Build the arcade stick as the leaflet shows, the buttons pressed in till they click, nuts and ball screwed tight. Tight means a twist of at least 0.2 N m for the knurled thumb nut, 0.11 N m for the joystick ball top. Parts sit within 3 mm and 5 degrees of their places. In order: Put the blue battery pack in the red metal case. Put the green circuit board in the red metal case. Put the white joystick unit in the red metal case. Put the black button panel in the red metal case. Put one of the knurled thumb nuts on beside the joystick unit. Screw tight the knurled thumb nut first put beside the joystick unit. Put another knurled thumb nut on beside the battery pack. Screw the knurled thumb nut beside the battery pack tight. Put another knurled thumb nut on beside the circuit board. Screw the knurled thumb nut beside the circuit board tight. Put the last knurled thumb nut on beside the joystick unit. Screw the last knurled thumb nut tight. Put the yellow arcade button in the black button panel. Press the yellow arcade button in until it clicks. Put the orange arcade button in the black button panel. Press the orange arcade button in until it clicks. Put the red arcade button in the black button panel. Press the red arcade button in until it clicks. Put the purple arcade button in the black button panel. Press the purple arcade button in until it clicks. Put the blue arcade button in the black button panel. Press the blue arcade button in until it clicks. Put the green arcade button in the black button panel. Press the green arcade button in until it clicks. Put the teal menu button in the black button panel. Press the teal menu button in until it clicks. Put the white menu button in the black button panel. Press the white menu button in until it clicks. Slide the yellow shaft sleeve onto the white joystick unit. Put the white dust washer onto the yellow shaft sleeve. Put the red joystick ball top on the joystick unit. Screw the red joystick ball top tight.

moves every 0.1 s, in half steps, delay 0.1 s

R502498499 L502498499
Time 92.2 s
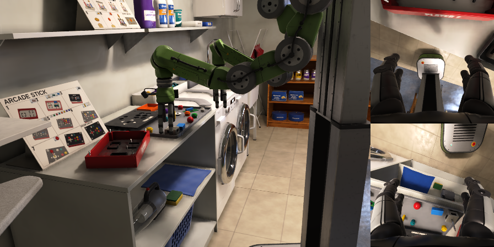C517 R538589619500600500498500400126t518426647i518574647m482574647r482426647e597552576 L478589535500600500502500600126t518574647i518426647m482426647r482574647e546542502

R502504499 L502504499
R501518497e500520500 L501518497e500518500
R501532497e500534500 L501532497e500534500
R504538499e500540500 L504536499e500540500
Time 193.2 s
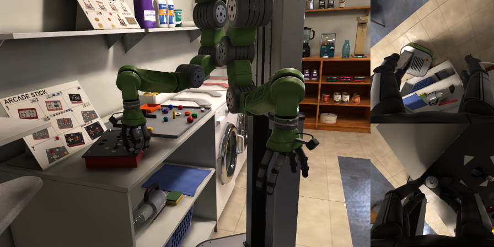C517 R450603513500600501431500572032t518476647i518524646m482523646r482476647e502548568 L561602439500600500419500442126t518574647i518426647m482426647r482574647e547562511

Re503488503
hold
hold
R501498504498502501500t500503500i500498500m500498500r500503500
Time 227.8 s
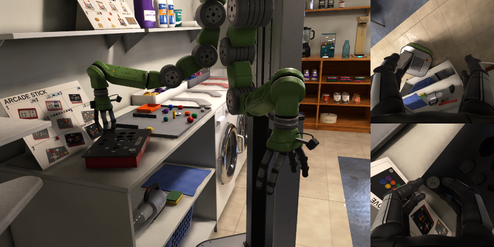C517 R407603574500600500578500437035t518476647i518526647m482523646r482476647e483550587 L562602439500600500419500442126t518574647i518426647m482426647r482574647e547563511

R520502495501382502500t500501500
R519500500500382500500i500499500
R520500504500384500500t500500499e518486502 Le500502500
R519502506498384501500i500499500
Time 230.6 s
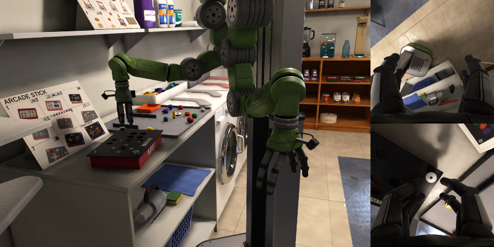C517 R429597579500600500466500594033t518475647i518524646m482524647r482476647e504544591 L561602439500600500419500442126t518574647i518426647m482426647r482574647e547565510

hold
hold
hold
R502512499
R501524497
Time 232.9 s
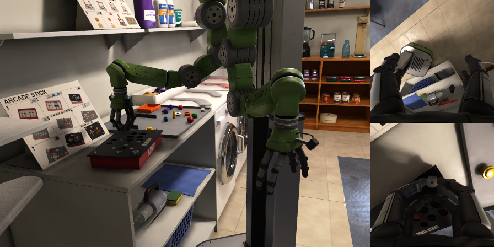C517 R427602573500600500584500555018t518483646i518517646m482506642r482495643e501552589 L562602439500600500419500442126t518574647i518426647m482426647r482574647e547565510

R485498494500614500500
R485498499500612500500
R484500503501612502500
R486498507501614502500
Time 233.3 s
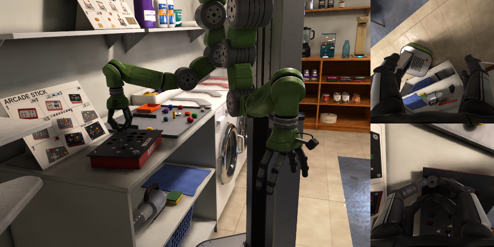C517 R423603573500600500596500473018t518484646i518518646m482506642r482495642e497555588 L561602439500600500419500442126t518574647i518426647m482426647r482574647e547565510

R487498511500614500500
R489500512500612500500
R493498515500614500500
R495498517500614500500
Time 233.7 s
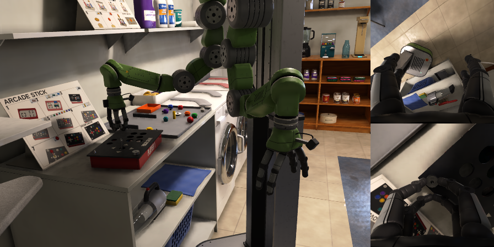C517 R420603575500600500543500410018t518483646i518517646m482506642r482495642e494557589 L561602439500600500419500442126t518574647i518426647m482426647r482574647e547565510

R500500517501614502500
R502500518501614502500
R506498517500612500500
R510498516500612500500i500472487
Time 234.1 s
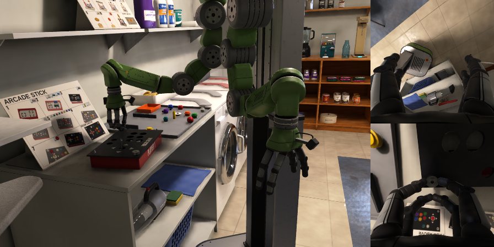C517 R420603579500600500460500408018t518483646i518517646m482506642r482495642e494560590 L562602439500600500419500442126t518574647i518426647m482426647r482574647e547565510

R512500515500614500500
R515500512500614500500
R518498509500614500500
R519500506500612500500
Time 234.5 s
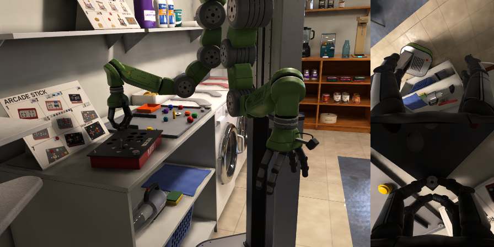C517 R423603582500600500404500470018t518483646i518517646m482506642r482495642e496563591 L562602439500600500419500442126t518574647i518426647m482426647r482574647e547565510

R518500502500608500500
R516498499500592500500
R512500498500566500500
R506500500500536500500
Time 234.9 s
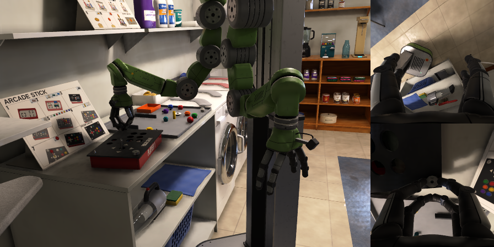C517 R426603581500600500408500539018t518483646i518517646m482506642r482495642e499565591 L561602439500600500419500442126t518574647i518426647m482426647r482574647e547565510

hold
hold
R501500502500496500500t500514494i499478491m500488494r500512494
R501498502500492500500t500505498i500492497m500496498r500504498
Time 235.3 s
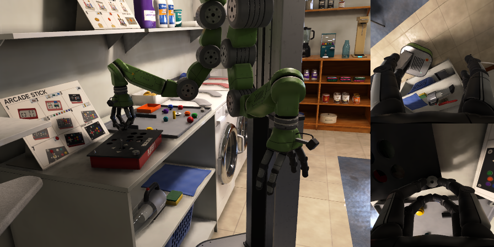C517 R426603581500600500409500541018t518483646i518517646m482506642r482495642e499565591 L562602439500600500419500442126t518574647i518426647m482426647r482574647e547565510

R499498503500480500500t500499500i500501500m500501500r500499500
R497500503500464500500t500499500i500501500m500501500r500499500
R491500503500432500500t500499500i500502500m500501500r500499500
R485498501500402500500t500498500i500502500m500502500r500498500
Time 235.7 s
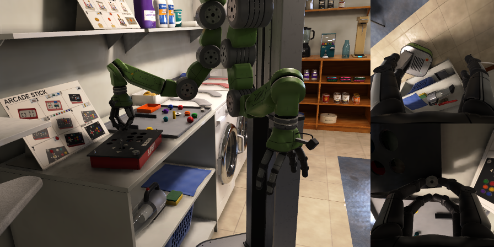C517 R425603582500600500401500512023t518481647i518519647m482508643r482493643e498564591 L561602439500600500419500442126t518574647i518426647m482426647r482574647e547565510

R485498499500390500500t500495500i500505500m500508501r500492501
R485498494500388500500t500494500i500505500m500512503r500488503
R487498492500386500500t500497500i500503500m500512503r500488503
R490498489500386500500t500501500m500508502r500491502
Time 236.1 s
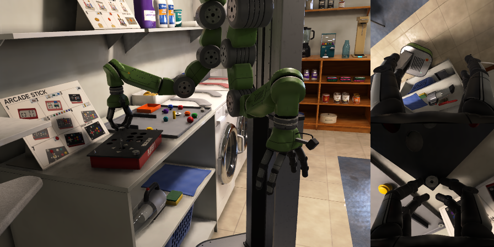C517 R421603581500600500425501433034t518475647i518524647m482518645r482482645e494561590 L561602439500600500419500442126t518574647i518426647m482426647r482574647e547565510

R493500486500386500500t500501500m500505501r500494501
R497498484498386501500
R499498484498388501500m500502501
R502498482500386500500
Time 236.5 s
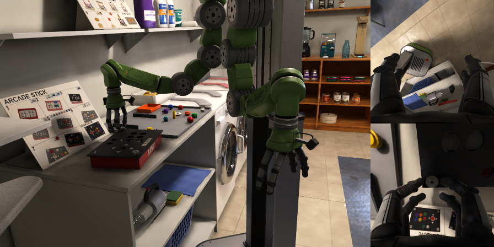C517 R420603577500600500512500401033t518476647i518524647m482523646r482477646e494559589 L562602439500600500419500442126t518574647i518426647m482426647r482574647e547565510

R507500483500386500500
R510498486500388500500
R513498489500388500500
R516498490498388501500
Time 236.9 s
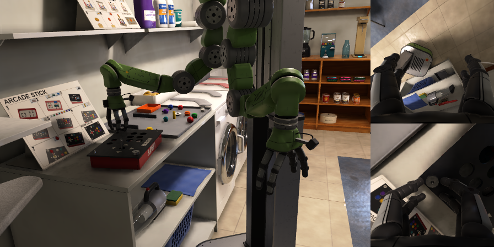C517 R421603574500600501576500436033t518476647i518524647m482524647r482477646e495557588 L561602439500600500419500442126t518574647i518426647m482426647r482574647e547565510

R518500492498388501500
R520500495500386500500
R520500502500386500500
R519498506500388500500
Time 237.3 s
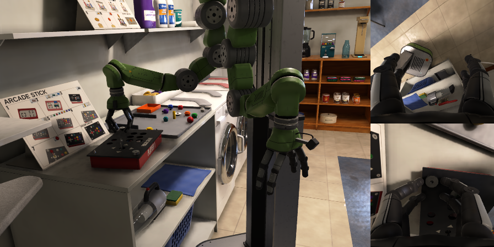C517 R426603573500600500597500526033t518476647i518524647m482524647r482477646e499555589 L561602439500600500419500442126t518574647i518426647m482426647r482574647e547565510

R518498509500388500500
R516498509500388500500
R515500514500388500500
R510500516500390500500
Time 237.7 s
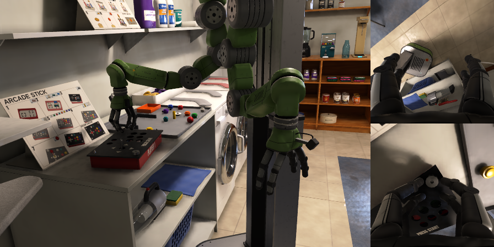C517 R428603575500600500553500585033t518476647i518524647m482524647r482477646e503552590 L561602439500600500419500442126t518574647i518426647m482426647r482574647e547565510

R507498514500410500500
R504498511500434500500
R502500506500464500500
R501500502500488500500
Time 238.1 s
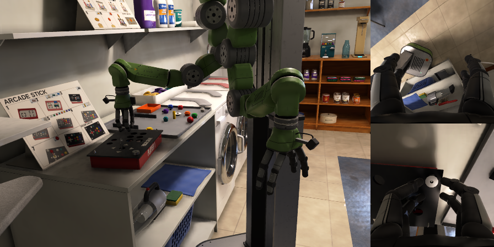C517 R429603577500600500505500600033t518476647i518524647m482524647r482477646e504550590 L562602439500600500419500442126t518574647i518426647m482426647r482574647e547565510

hold
hold
R503498501500504500500t500503500i500497500m500497500r500502500
R502496499500506500500t500509500i500491500m500491500r500508500
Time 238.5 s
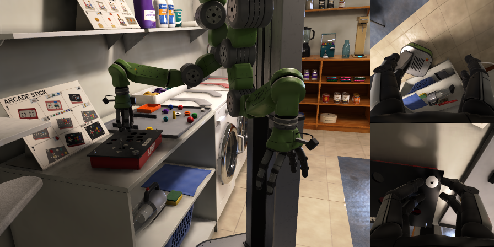C517 R429603577500600500505500600032t518476647i518524647m482523647r482477646e504550590 L561602439500600500419500442126t518574647i518426647m482426647r482574647e547565510

R501496497500516500500t500507500i500494500m500494500r500506500
R501498496500532500500t500506498i500491497m500491497r500509497
R499500492500566500500t500512494i500482492m500483492r500516493
R495500487501596502500t500518491i500473487m500475487r500524488
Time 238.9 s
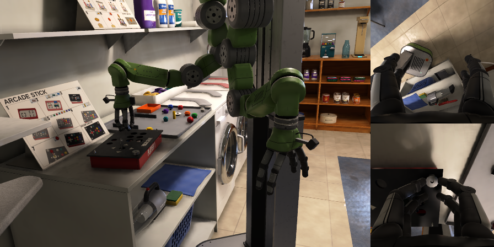C517 R429603576501600500533499595020t518482646i518518646m482511644r482489643e503551590 L562602439500600500419500442126t518574647i518426647m482426647r482574647e547565510

R491498486501610502500t500518492m500481490r500519491
R490498489498612501500t500519492i500473488m500486493r500515493
R487498492498612501500
R485498494500614500500
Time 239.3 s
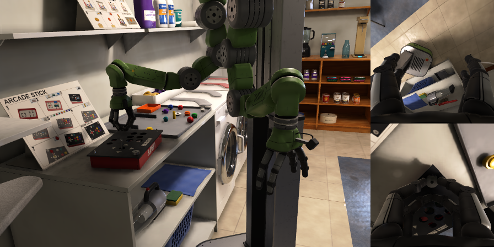C517 R426603573500600500596500529018t518483646i518517646m482505641r482495641e500554589 L561602439500600500419500442126t518574647i518426647m482426647r482574647e547565510

R485498499500614500500
R484498503500612500500
R485498505501614502500
R486498509501612502500
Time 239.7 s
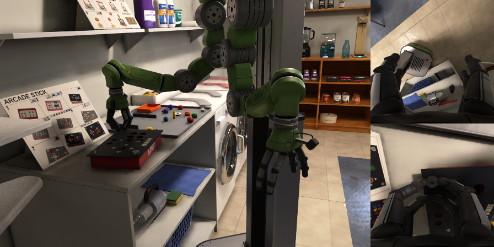C517 R423603573500600500590500457018t518483646i518517646m482505641r482495641e496557588 L561602439500600500419500442126t518574647i518426647m482426647r482574647e547565510

R488498513500612500500
R491498516500612500500
R493498517500614500500
R498498518500614500500
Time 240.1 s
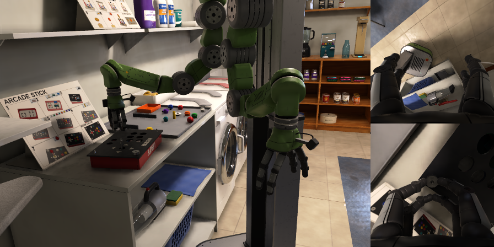C517 R420603576500600500527500404018t518483646i518517646m482505641r482495641e494559589 L561602439500600500419500442126t518574647i518426647m482426647r482574647e547565510

R502498518500614500500
R504498518500612500500
R508498516500612500500
R512498515500612500500
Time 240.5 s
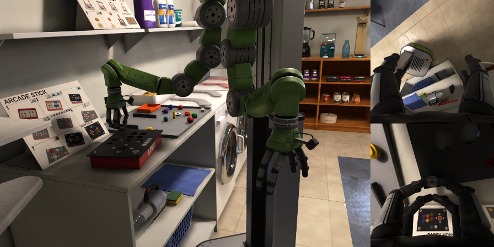C517 R421603580500600500446500416018t518483646i518517646m482505641r482495641e494561590 L561602439500600500419500442126t518574647i518426647m482426647r482574647e547565510

R515498514500612500500
R516498509500612500500
R519498506500614500500
R520498504500614500500
